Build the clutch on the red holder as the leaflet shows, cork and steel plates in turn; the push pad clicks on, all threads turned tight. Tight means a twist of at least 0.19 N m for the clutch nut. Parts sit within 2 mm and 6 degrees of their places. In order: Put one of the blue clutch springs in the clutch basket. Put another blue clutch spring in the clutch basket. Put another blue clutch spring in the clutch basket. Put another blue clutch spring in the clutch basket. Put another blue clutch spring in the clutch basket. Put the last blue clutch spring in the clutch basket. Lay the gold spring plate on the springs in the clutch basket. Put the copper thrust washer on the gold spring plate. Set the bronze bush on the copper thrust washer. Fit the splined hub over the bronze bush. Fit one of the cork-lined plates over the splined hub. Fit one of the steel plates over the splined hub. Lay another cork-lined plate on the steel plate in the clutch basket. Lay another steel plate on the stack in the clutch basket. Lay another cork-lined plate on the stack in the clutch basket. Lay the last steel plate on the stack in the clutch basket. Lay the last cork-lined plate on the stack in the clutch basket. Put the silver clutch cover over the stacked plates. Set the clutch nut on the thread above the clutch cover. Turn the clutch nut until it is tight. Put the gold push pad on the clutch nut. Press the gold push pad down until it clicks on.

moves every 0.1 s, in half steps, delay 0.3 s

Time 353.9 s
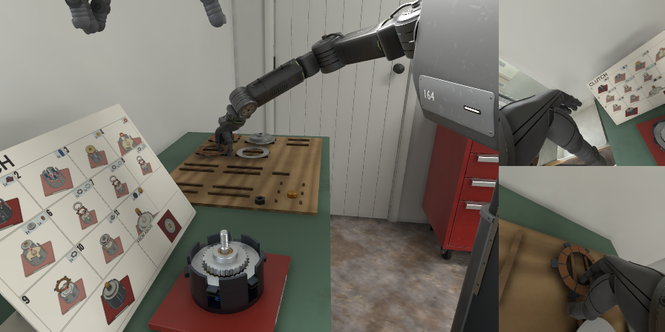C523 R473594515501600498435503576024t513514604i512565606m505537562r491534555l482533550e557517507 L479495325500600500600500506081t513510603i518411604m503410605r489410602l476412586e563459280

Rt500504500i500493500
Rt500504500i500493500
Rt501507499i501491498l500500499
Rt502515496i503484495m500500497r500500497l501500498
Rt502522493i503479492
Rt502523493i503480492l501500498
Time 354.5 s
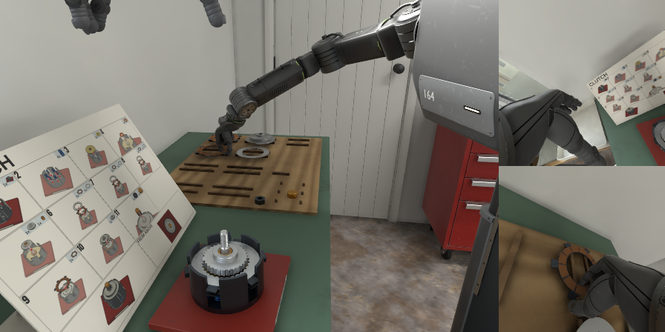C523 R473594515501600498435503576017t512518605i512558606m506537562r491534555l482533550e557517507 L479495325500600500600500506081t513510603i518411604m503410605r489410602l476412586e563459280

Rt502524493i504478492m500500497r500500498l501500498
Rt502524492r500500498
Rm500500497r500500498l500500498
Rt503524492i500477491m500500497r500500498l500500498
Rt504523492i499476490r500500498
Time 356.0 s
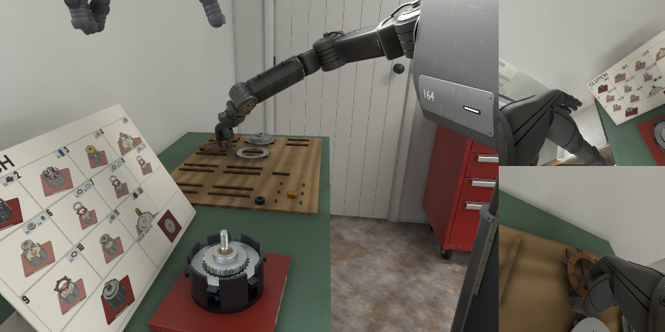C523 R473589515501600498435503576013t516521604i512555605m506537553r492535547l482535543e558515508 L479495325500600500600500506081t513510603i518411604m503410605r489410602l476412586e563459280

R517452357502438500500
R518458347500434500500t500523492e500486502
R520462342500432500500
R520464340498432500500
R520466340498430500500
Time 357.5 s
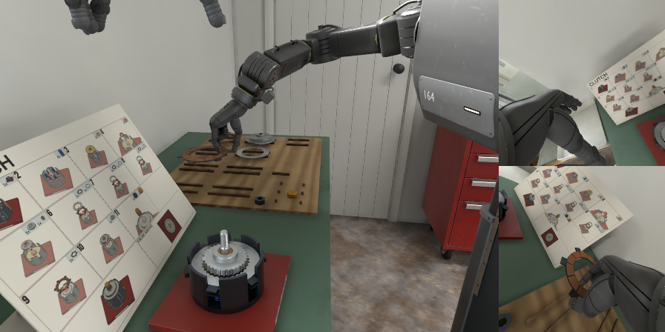C523 R482565438501600501405501470012t514521604i513555605m506537553r492536547l482535543e549511504 L479495325500600500600500506081t513510603i518411604m503410605r489410602l476412586e563459280

R522490338498430500500
R520492340498430500500
R520496342498430500500t500523492
R518496347498432502500
R519498355498436502500
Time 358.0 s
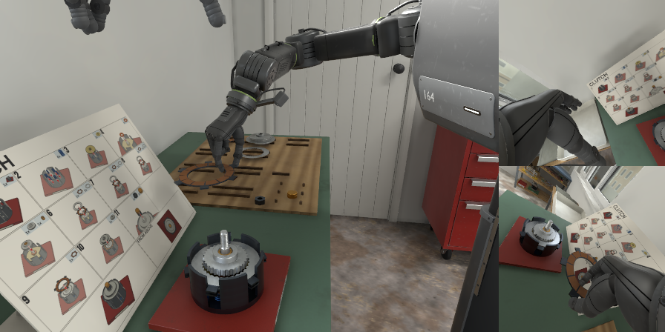C523 R485563406500600501429501430012t514521604i513555605m506537553r492536547l482535543e533513491 L479495325500600500600500506081t513510603i518411604m503410605r489410602l476412586e563459280

R517498381498448502500
R513498413498462500500
R509498451498478500500
hold
R504498494
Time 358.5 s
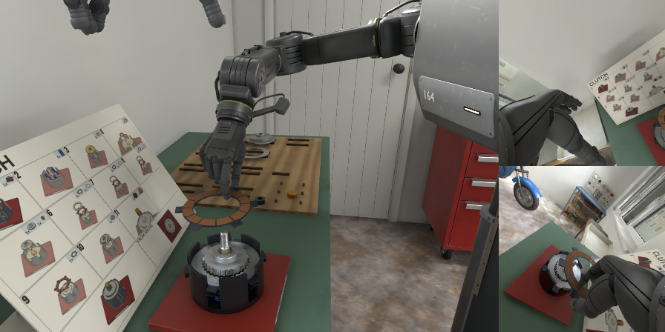C523 R488562377500600501466501406012t511522604i513556605m506537553r492536547l482535543e520515470 L479495324500600500600500506081t513510603i518411604m503410605r489410602l476412586e563459280

hold
Rt504523493
hold
hold
hold
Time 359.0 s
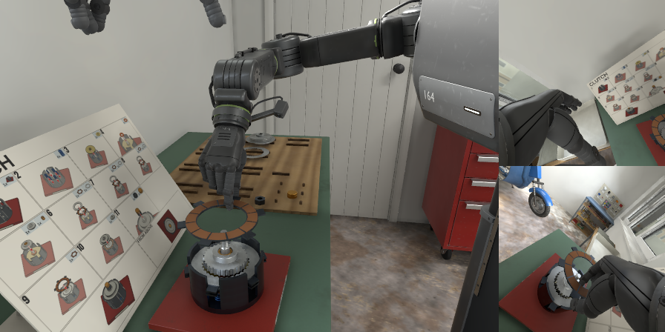C523 R489562371500600500475500403012t511522604i513556605m506537553r492536547l482535543e518515464 L479495324500600500600500506081t513510603i518411604m503410605r489410602l476412586e563459280

R502498504
hold
hold
R502498504
Rt504524492
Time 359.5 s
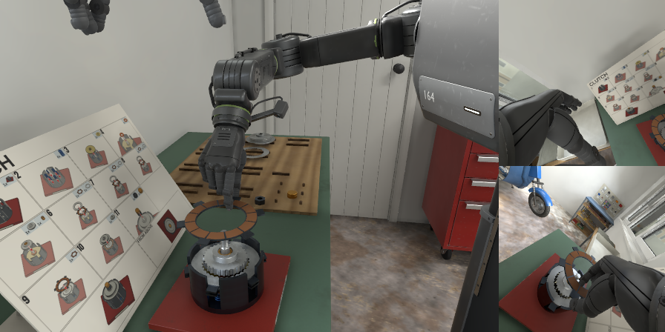C523 R489562371500600500475500403013t512521604i513555605m506537553r492536547l482535543e518515464 L479495324500600500600500506081t513510603i518411604m503410605r489410602l476412586e563459280

hold
hold
R502506502502496500500e498496494
R502516502504494502500
R502534500506490502500
R502550500508490501500
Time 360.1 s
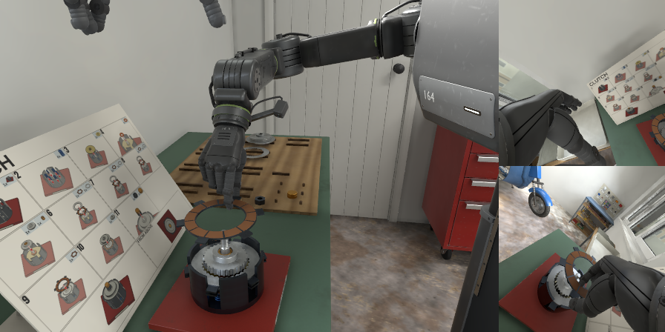C523 R489562371500600500475500403013t513521604i513555605m506537553r492536547l482535543e518515465 L479495324500600500600500506081t513510603i518411604m503410605r489410602l476412586e563459280

R502562500506490502500
R502564500
R502556502
R502544502
R504530502500500500500
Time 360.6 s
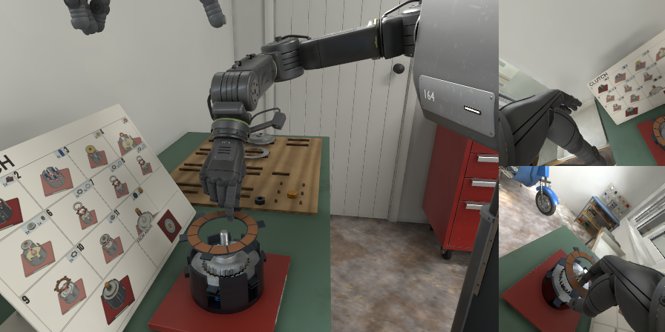C523 R489569371499600504480504402013t513521604i513555605m506537553r492536547l482535543e518517462 L479495324500600500600500506081t513510603i518411604m503410605r489410602l476412586e563459280

R502518502
hold
hold
hold
hold
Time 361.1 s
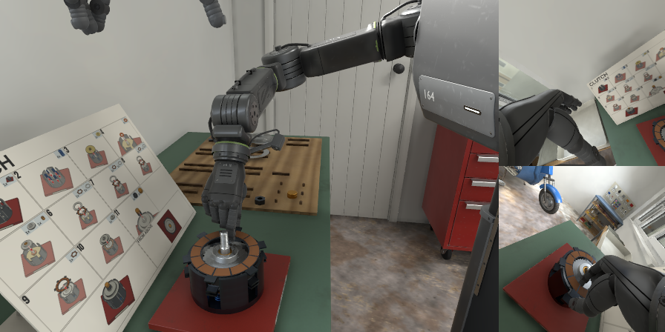C523 R489577371499600505482504402013t513521604i513555605m506537553r492536547l482535543e519522461 L479495324500600500600500506081t513510603i518411604m503410605r489410602l476412586e563459280

Rt503518494i503482494
Rt501506499i501494499
Rt500499500i500501500
Ri499501500
Rt500499500i500502500
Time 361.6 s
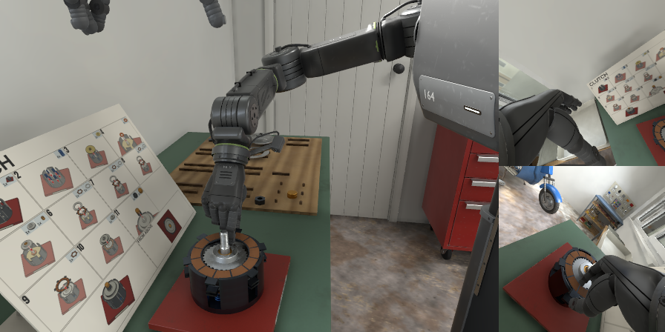C523 R489578371499600505482505402013t513521604i513555605m506537553r492536547l482535543e519522461 L479495324500600500600500506081t513510603i518411604m503410605r489410602l476412586e563459280

R502500500t500498500i500503500
Rt500495500i500506500m500500501r500499501l500500501
Ri499507500m500499505r500498503l500499503
Rt500497500i499507500m500499506r500499505
Rt500499500i499506499m500499506l501499504
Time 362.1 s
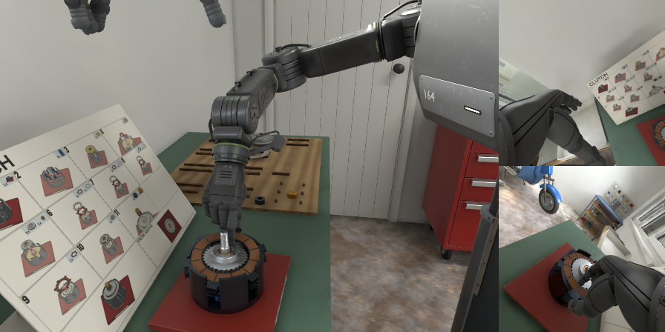C523 R489578371499600505482504402016t512519605i513558606m506537553r492536547l482535543e519522461 L479495324500600500600500506081t513510603i518411604m503410605r489410602l476412586e563459280

R502500502m500500504r500500502l500500503
Rt500501500m500501503r500500502
Ri500502500l500500501
Rr500500502l500500501
Ri500501501r500500502
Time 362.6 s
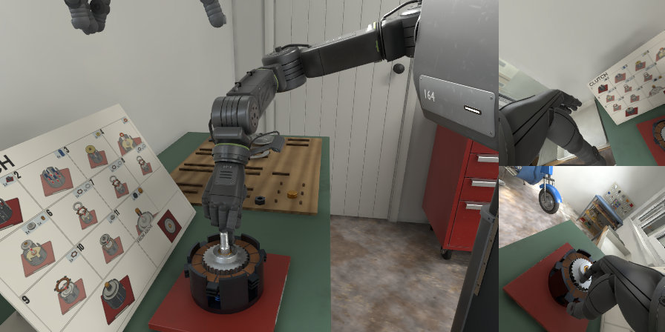C523 R489578371499600505482504402023t512514605i512565605m506536560r492534552l482534548e519522461 L479495324500600500600500506081t513510603i518411604m503410605r489410602l476412586e563459280

hold
Rl501499501
R502498500i500501500
R502484500
R502464502i500501500
R503432512500502500500i500499500e495462514
R506412526500508500500t500503500i500497500e498450528
R512418561500518500500t500504500i500495500
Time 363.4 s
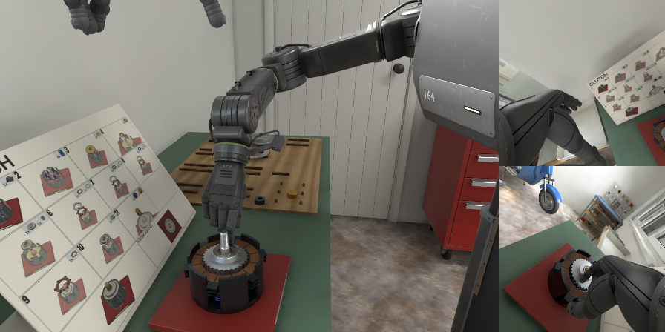C523 R489577371499600505482504402023t512515605i512565605m506537562r492534555l482533550e519522461 L479495324500600500600500506081t513510603i518411604m503410605r489410602l476412586e563459280

R516440597498530500500i500495500
R520468631498540500500t500504499i500496499
R522486653498548500500t501514497i502487497m500500498r500500499l500500499
R524500663498552500500t501504499i501495499m500499500r500499500l500501500
R524508667498552500500t501512497i502488497m500500499r500500499l500500499e604492628
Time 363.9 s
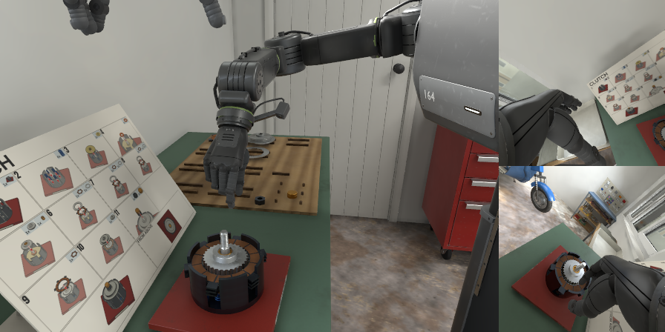C523 R490564381499600504472504404017t513519605i512560605m506537562r492534555l482533550e520514469 L479495324500600500600500506081t513510603i518411604m503410605r489410602l476412586e563459280

R527514669498552500500t500493502i499507502m500500501r500500501l500500501e616484621
R527516669498552500500t499492502
R527518669498554500500
R527522669498554500500
R526524667500552500500
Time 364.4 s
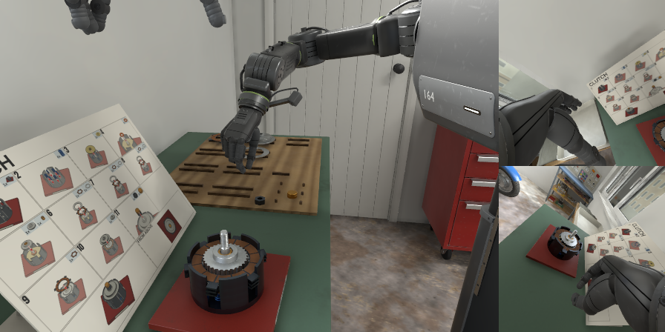C523 R494564408499600503444502417002t513529603i514550603m506537561r492534555l482533549e537512495 L479495325500600500600500506081t513510603i518411604m503410605r489410602l476412586e563459280

R526526667500552500500
R526526665500552500500
R526528665500552502500
R526530663500552502500
R526532663500552502500
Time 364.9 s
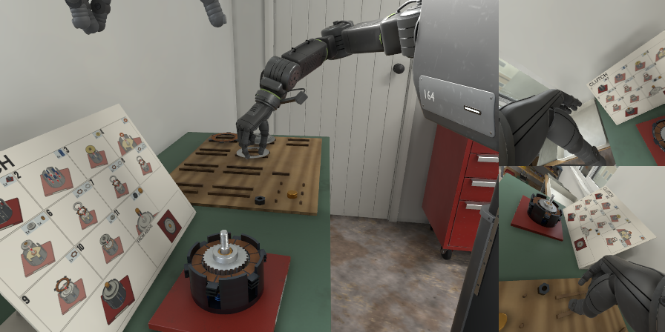C523 R499569444500600501417500444016t512520605i513559605m506537562r492534556l482533550e563509512 L479495325500600500600500506081t513510603i518411604m503410605r489410602l476412586e563459280

R524534663500552502500
R524536663500552502500
R524536663500552504500e560482502
R526536663500552504500e552490501
R526536659500550504500
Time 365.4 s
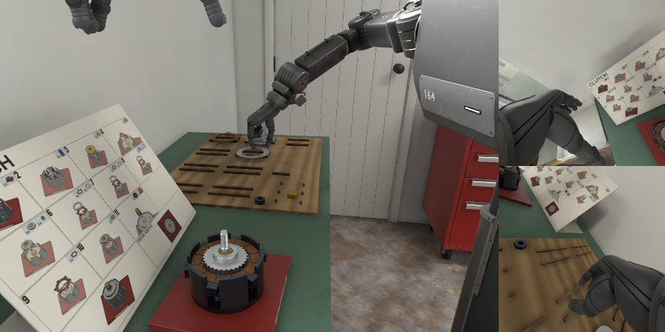C523 R503574473499600500404499473016t512520605i513559605m506537562r492534556l482533550e584502516 L479495325500600500600500506081t513510603i518411604m503410605r489410602l476412586e563459280

R523534649500546502500
R520528621502538502500
R516520589502528502500
R509510552
R505504524502508500500
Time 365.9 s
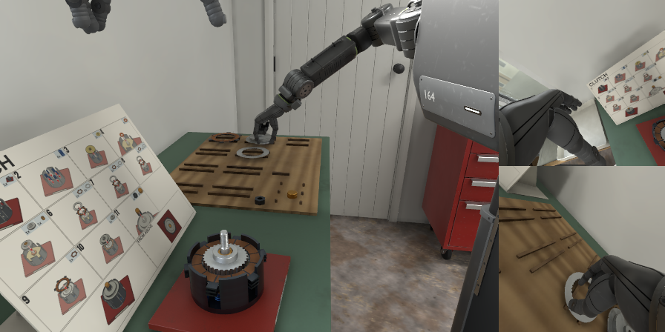C523 R507582507497600500401497510016t512520605i513559605m506537562r492534556l482533550e594500516 L479495325500600500600500506081t513510603i518411604m503410605r489410602l476412586e563459280

hold
hold
hold
hold
hold
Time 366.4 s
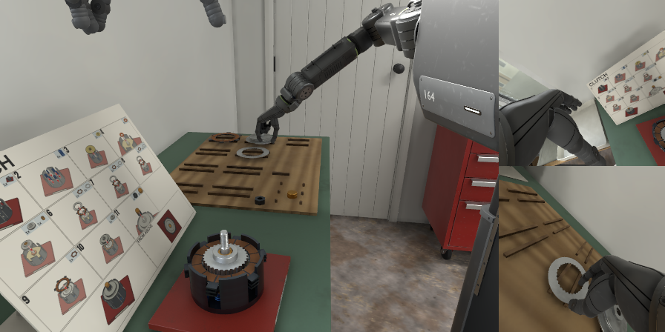C523 R508584516497600501402496519016t512520605i513559605m506537562r492534556l482533550e595499516 L479495325500600500600500506081t513510603i518411604m503410605r489410602l476412586e563459280

R502498496
hold
R502498496
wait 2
R502506494
R501514490498502500500
R499530484
R499540482
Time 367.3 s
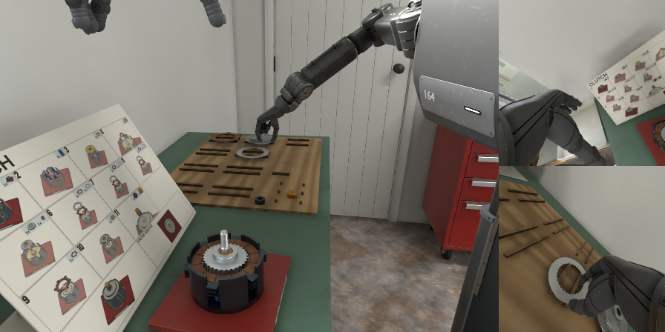C523 R508584515497600501402497519016t512520605i513559605m506537562r492534556l482533550e595500516 L479495325500600500600500506081t513510603i518411604m503410605r489410602l476412586e563459280

R499544484
R501542488
R501532492
R502522496
R502510498
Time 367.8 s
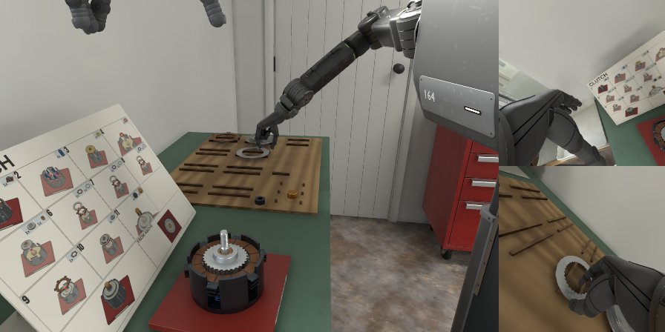C523 R508590513497600501402497520016t512520605i513559605m506537562r492534556l482533550e592502516 L479495325500600500600500506081t513510603i518411604m503410605r489410602l476412586e563459280

hold
hold
Rt501504500i500497500
Rt501506500i500495500
Ri500495500
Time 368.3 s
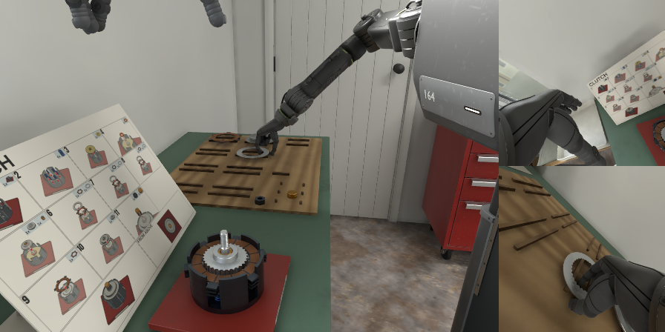C523 R508594512497600501402497520016t512520605i513559605m506537562r492534556l482533550e589503516 L479495325500600500600500506081t513510603i518411604m503410605r489410602l476412586e563459280

Rt500506500i500495500
Rt500506500i500495500
Rt500506500i500494500
Ri500499500
Rt501507498i501494498r500500499l500500499
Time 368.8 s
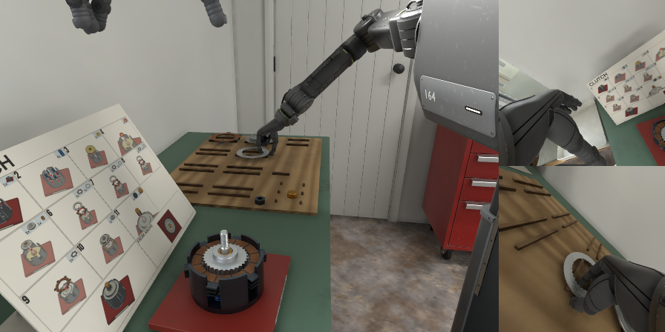C523 R508594512497600501402497520010t512523605i513554606m506537562r492534556l482533550e589503516 L479495325500600500600500506081t513510603i518411604m503410605r489410602l476412586e563459280

Rt501510497i501491497m500500497r500500497l500500498
hold
Rt501511497i502491498l501500498
Ri501494498m500500497r500500498l501500498
Rt500504499r500500498
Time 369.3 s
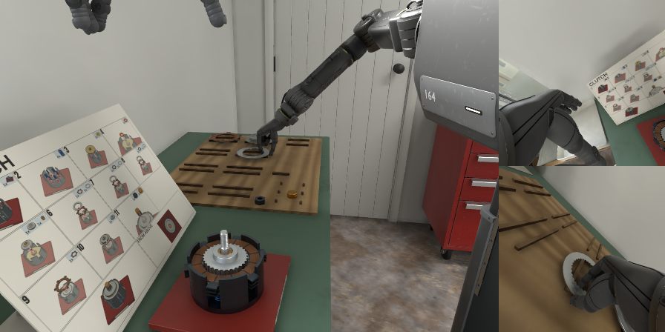C523 R508594512497600501402497520006t512525605i513551606m506537561r492534554l482533549e589503516 L479495325500600500600500506081t513510603i518411604m503410605r489410602l476412586e563459280

Rm500500497r500500498l500500498
Rr500500498l500500498
Rm500500498
R500488500r500501498l500501499
R498474500l500501499
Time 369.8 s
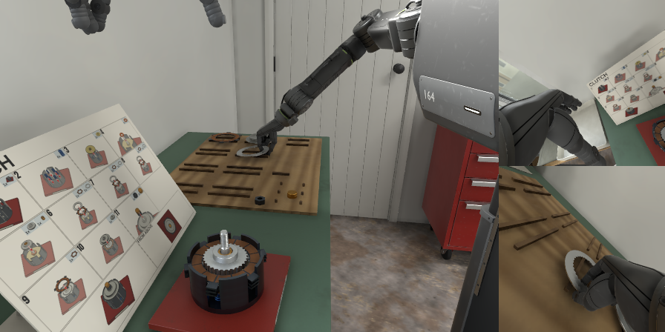C523 R508595512497600501402497520000t513533603i514545604m506537556r492534551l482533546e589503516 L479495325500600500600500506081t513510603i518411604m503410605r489410602l476412586e563459280

R490450501
R480430503r499501499l500501499
R466416506
R450414509
R437418512t500503499i500497499
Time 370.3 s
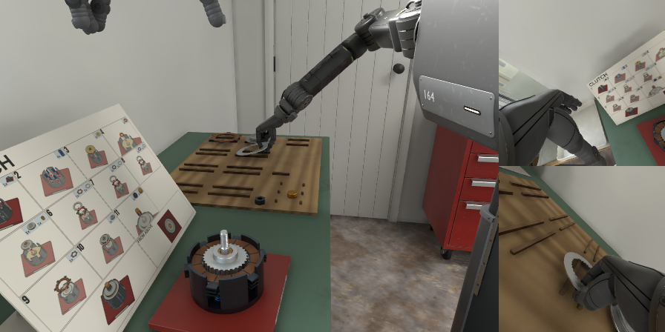C523 R507590513497600501402497520000t513533603i514545604m506537555r492535549l482534544e590502516 L479495325500600500600500506081t513510603i518411604m503410605r489410602l476412586e563459280

R427422513
R429420510
R434416504500498502500
R451418481500492502500
R465424452500486504500
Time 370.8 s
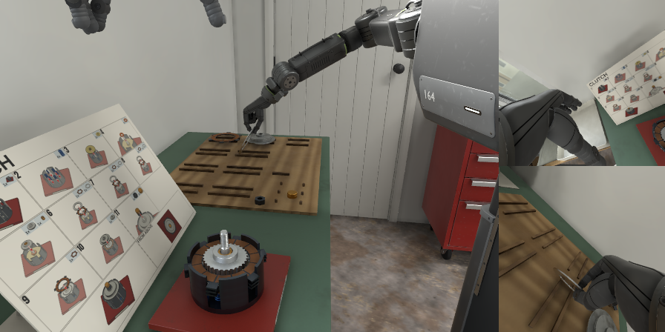C523 R496575515497600501402497520000t513535603i514544603m506537555r491535548l482535544e589501516 L479495325500600500600500506081t513510603i518411604m503410605r489410602l476412586e563459280

R479438417500478504500
R489450388500472504500
R494460370500468504500i500499500
R497466362500466504500
R499468360500466504500
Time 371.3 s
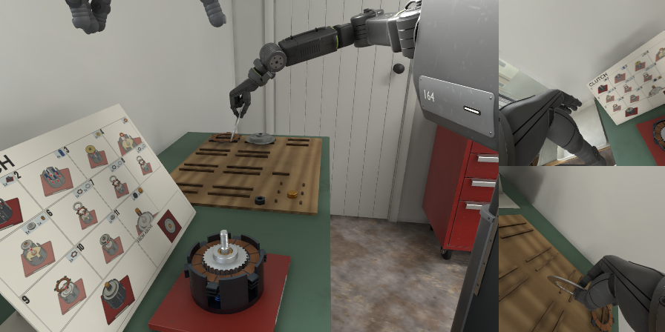C523 R487562510496600500401496514000t513535603i514543603m506537555r491535548l482535544e585501516 L479495325500600500600500506081t513510603i518411604m503410605r489410602l476412586e563459280

R499470360498464502500i500498500
R499470358498464502500
R499472358498464502500i500498499
R499472358498464504500t501502500i501497499
R499472358498464504500e429510484
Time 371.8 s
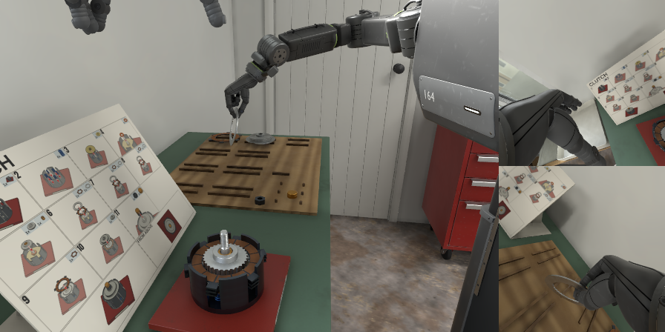C523 R486555482494600499401493490000t513535603i514543604m506537555r491535548l482535544e581502516 L479495325500600500600500506081t513510603i518411604m503410605r489410602l476412586e563459280

R499474360498464504500i500498499e423504481
R499476360498464504500t500503499e418506473
R499478360498464504500e412506467
R497480358498464502500
R499482358498464502500i500498500
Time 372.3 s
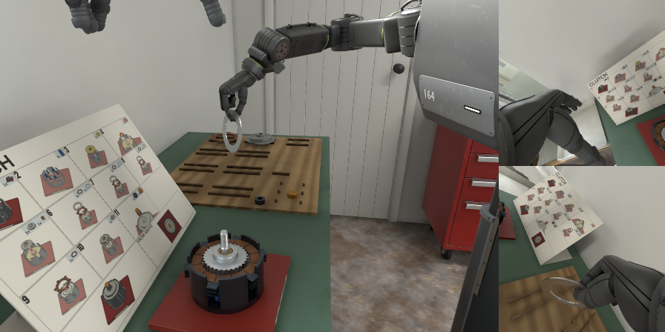C523 R485550454492600497406491467000t513535603i514542603m506537555r491535548l482535544e569505514 L479495325500600500600500506081t513510603i518411604m503410605r489410602l476412586e563459280

R499482358498464502500
R499482358496464504500
R499484358496464504500
R499486358496466504500t500503499
R499490358496466502500
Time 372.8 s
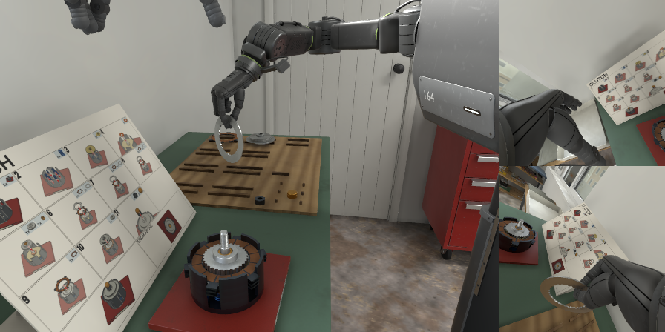C523 R484546427491599494417490445000t513536603i514542604m506537555r491535548l482535544e551506506 L479495325500600500600500506081t513510603i518411604m503410605r489410602l476412586e563459280

R497492358496464502500e414504411
R497494358496464502500i501497499e420502407
R497494360496464504500e426500400
R499496360496464504500
R499496360496464504500
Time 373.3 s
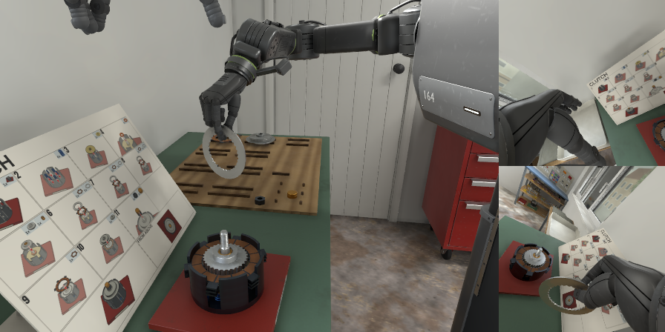C523 R483544399492599490432487427000t513536603i514542604m506537555r491535548l482535544e533508492 L479495325500600500600500506081t513510603i518411604m503410605r489410602l476412586e563459280

R497496360496464504500
R497496360496464502500
R497496360496466502500t501503500
R498498364496466502500
R498498372496468502500t501503499e476504377
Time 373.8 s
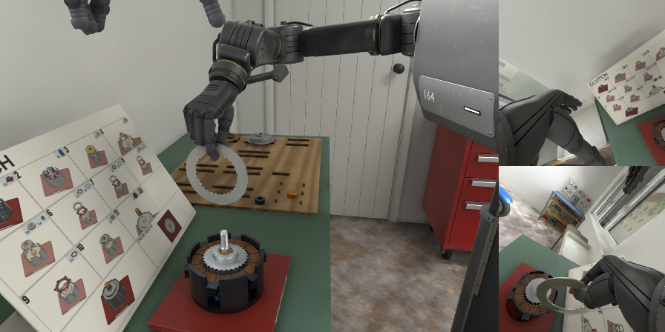C523 R482544371493599487452485413000t513536603i515541604m506537555r491535548l482535544e520509471 L479495324500600500600500506081t513510603i518411604m503410605r489410602l476412586e563459280

R500498396496474502500t501504499i500497499e486502399
R499498424496482502500i500496499
R499498458
hold
Rt501505498
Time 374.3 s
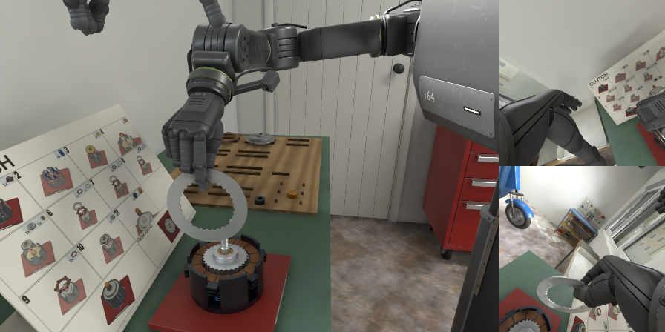C523 R482544346496599484472483405000t513537603i515541604m506537555r491535548l482535544e513510448 L479495324500600500600500506081t513510603i518411604m503410605r489410602l476412586e563459280

hold
hold
Ri501495498
hold
hold
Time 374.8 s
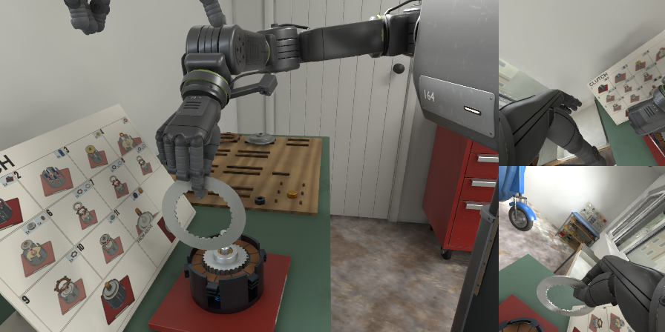C523 R481544342495598483475482405000t513537603i514541604m506537555r491535548l482535544e513510442 L479495324500600500600500506081t513510603i518411604m503410605r489410602l476412586e563459280

hold
R504498508500498500500
hold
hold
hold
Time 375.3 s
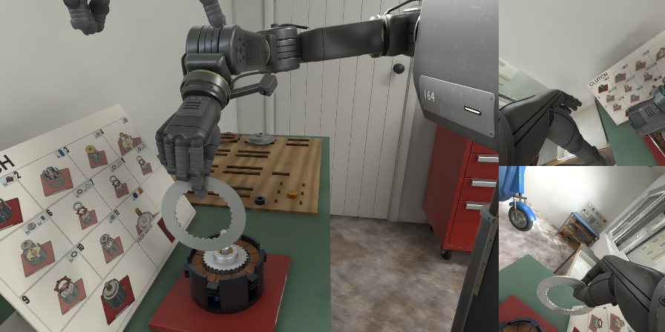C523 R481544342495598483475482405000t513537603i515541604m506537555r491535548l482535544e513510442 L479495324500600500600500506081t513510603i518411604m503410605r489410602l476412586e563459280

hold
R502510502
R500524504
R500550504
R500570508
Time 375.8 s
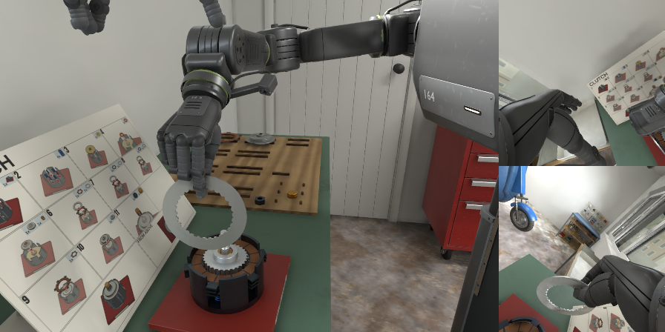C523 R482544343496598483476482405000t513536603i515541604m506537555r491535548l482535544e513510443 L479495324500600500600500506081t513510603i518411604m503410605r489410602l476412586e563459280

R505576518
R508570532
R515554549
R518540565e510518558
R521534575
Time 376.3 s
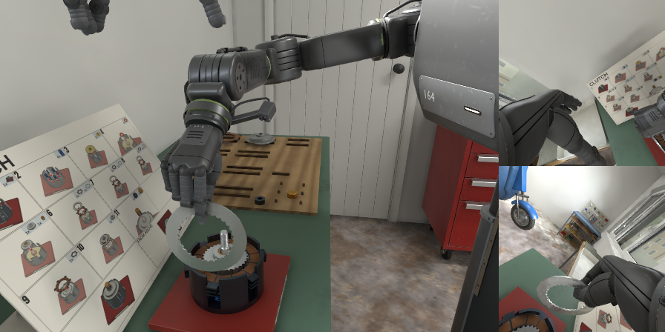C523 R481555344496598483475482405000t513536603i515541604m506537555r491535548l482535544e514515443 L479495324500600500600500506081t513510603i518411604m503410605r489410602l476412586e563459280

R521530577t501504499
R523536575t500505498
R520544571i501494498
R518552561
R515560551
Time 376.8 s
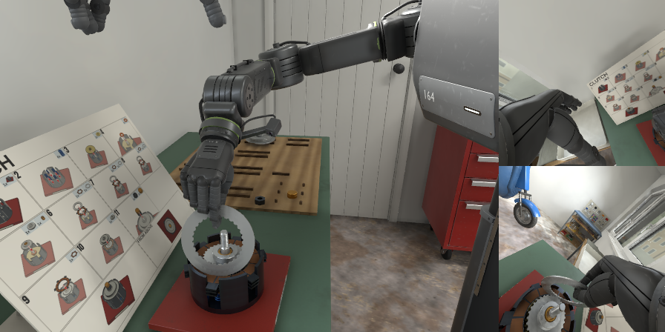C523 R484563356495598483475482405000t513535604i514543605m506537555r491535548l482535544e516520455 L479495324500600500600500506081t513510603i518411604m503410605r489410602l476412586e563459280

R512562535m500500501
R507556522
R505540512t501503500i500497499
R504528506t501505499i500495498m500500501r500500501l500499501
R504514502t501504499i500497499
